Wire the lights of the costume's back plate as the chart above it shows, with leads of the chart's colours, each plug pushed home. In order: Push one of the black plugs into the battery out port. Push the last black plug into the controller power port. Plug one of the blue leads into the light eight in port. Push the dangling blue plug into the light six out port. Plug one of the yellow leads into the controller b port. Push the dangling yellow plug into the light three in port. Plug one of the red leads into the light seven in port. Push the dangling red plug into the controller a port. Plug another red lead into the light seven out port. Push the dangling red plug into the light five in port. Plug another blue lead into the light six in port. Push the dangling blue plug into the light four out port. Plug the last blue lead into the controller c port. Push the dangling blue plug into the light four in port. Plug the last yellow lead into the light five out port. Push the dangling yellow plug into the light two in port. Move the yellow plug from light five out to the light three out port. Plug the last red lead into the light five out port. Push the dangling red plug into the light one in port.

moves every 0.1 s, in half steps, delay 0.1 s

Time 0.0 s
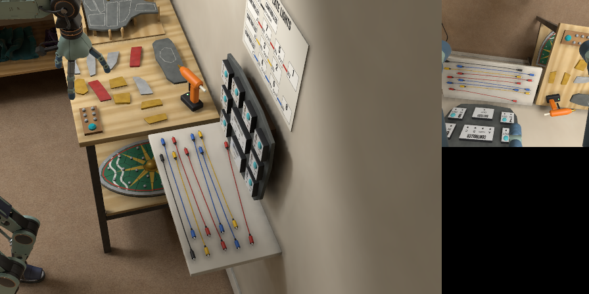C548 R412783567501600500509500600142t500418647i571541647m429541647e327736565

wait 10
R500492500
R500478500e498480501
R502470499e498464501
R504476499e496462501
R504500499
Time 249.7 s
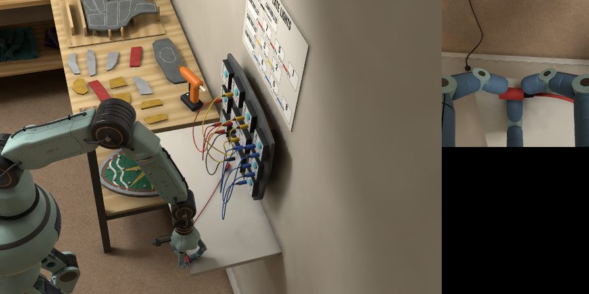C548 R493908493507598482523516596018t500482632i515508632m484508632e444773512

R501502502459502484500
R502502499459502484500m499501501
R502502499455502483500
R500504500443504479500
R503504501435504475500m499502501
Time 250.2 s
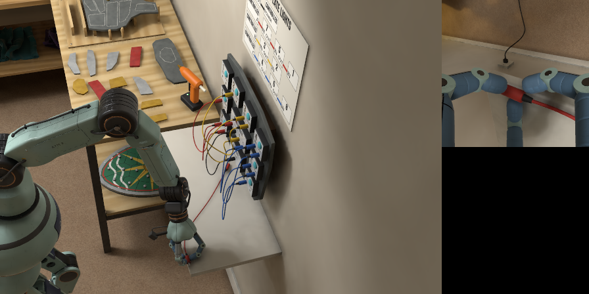C548 R494908493520583448530545584020t500481632i515508632m484508632e446777524

R503502503442504477500
R501502502456502483500t500504501i496499501m505499500
R500500500476502491500m505498500
Rt500504501i496499501
R499500498497500499500t500504501i495498500m505498500
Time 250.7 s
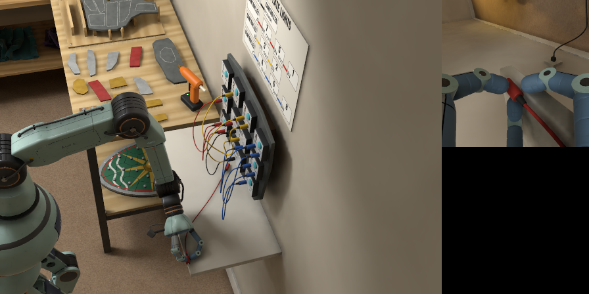C548 R494908493530551419542569559016t500484632i514507633m486508633e451794538

Rt500499500i494498499m501500500
Ri494498499
Rt500501499i497500498m502499499
Rt500504498i495499496m505497497
Rt500505498i494498495m507497496
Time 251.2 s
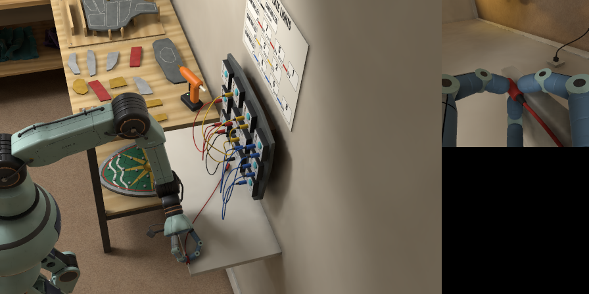C548 R494908493530550418542570558012t500484633i512505634m487507633e451794538

Rm506497496
hold
Ri494499497
Rm505497497
R501494504t500507496i490497494m509495494
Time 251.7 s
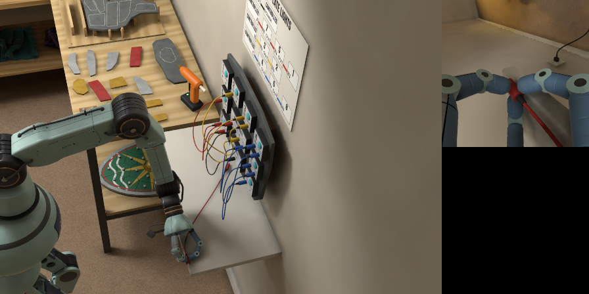C548 R494907492530549418542570558011t500485633i512504633m488507633e451794538

R501470508t500513491i483493487m516491487
R496446520501500502500t500515489i478490482m520488482
R484426535503502503500t500510493i483493487m517491486
R473418547506506506500t500511492i481492485m519490484
R468416555510512511500t500513491i480491483m521489482
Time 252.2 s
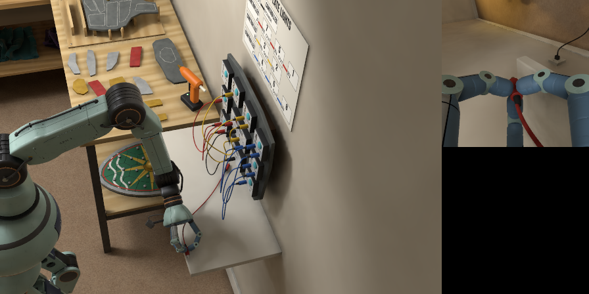C548 R493897497529551419542570559007t500489631i511504632m489506632e447784540

R466416557515518514500t500514489i478490480m522488479
R466416557522522516500
R465414560529520518500
R465416560533514517500m523488479
R465420560534508514500
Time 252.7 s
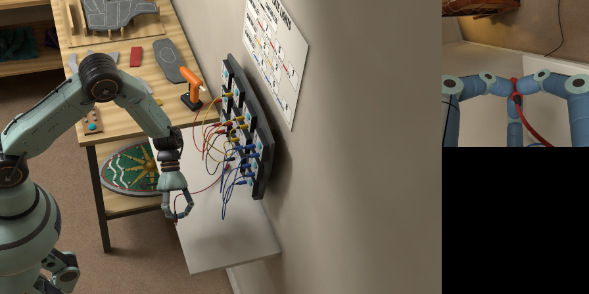C548 R483874513511567426542564564007t500489631i511504632m489506632e431761542

R464418562533500512500
R461418561533494510500
R461420561532488506500
R464422562529484505500
R462422563528478501500
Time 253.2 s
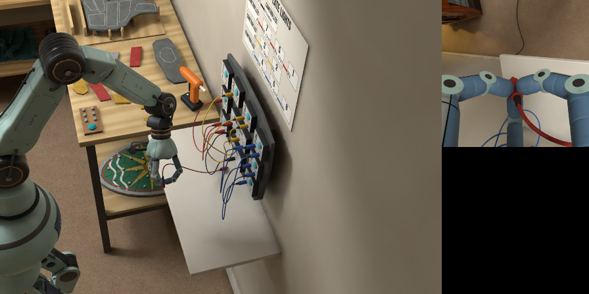C548 R472853530506586450534546582007t500489631i511504632m489506632e410742536

R462420563527474498500i477491481
R461422561523470494500
R459424562521468493500
R460424564520464491500
R460422564519462487500
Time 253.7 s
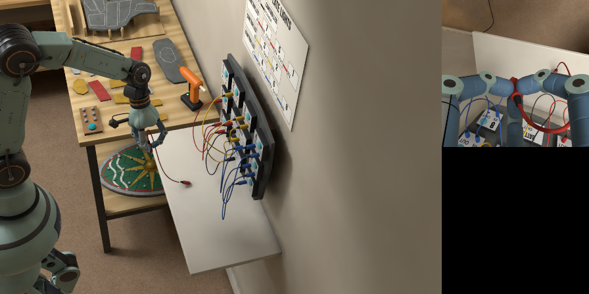C548 R462832547519594473512525596007t500489631i511504632m489506632e385730527

R462422563518460486500m523489478
R461424561516460484500
R461424566517458482500
R458436571513456483500
R459462574509454489500t500515489i477489479m523487479
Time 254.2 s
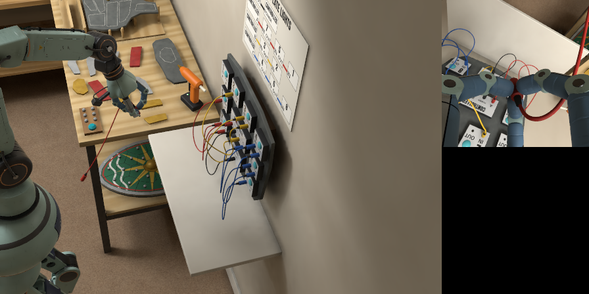C548 R451811565538592499477511597007t500489631i511504632m489506632e364727513

R469500571499454490500
R485552549484458484500
R502590527478462478500
R518604515483462474500
R531598511493468479500
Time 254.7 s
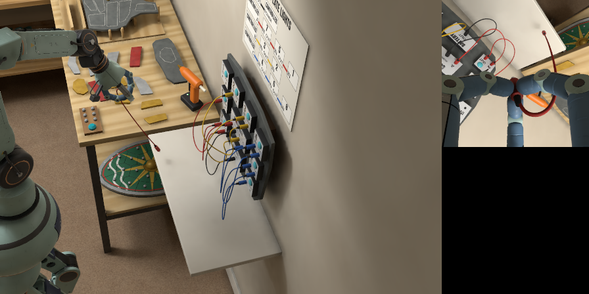C548 R445817580549586510444523579007t500489631i511504632m489506633e366728511

R547588514509476495500
R567578518523482505500
R585562521535484503500
R589544521544486500500
R590532519551486494500
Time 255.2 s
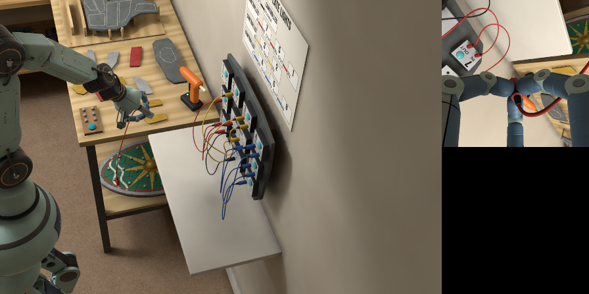C548 R460839586551581530429520568007t500489631i511504632m489506633e380729526

R588518517551490481500
R583514517546500468500
R577512517539510458500
R573510516525522449500
R575510517516532446500
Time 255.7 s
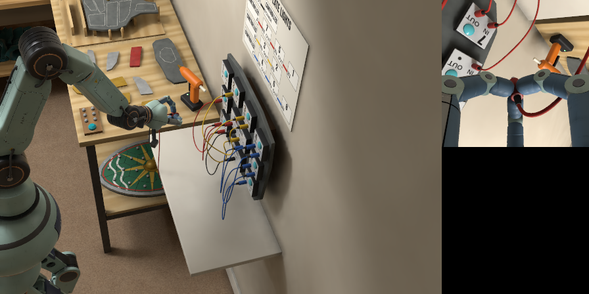C548 R482844593560551562427505568007t500489631i511504632m489506633e404738535

R581508522508540447500
R583508523505540452500
R579508522505532465500
R567504518505522477500
R554502512
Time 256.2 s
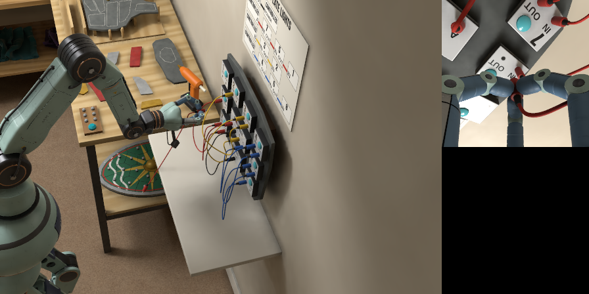C548 R504845599590513542456524587007t500489631i511504632m489506633e421756553

R539502508503504495500
R518500504501502497500
Rt500513490i479490482m520488482
Rt500511492i482492486m518490486
hold
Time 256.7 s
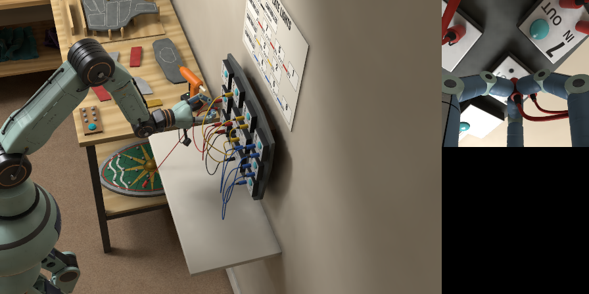C548 R512845601592508538462525589007t500489631i511504632m489506633e425762556

R501500497
R506500500499500498500
R513500502
R516500503501498497500
R516500503
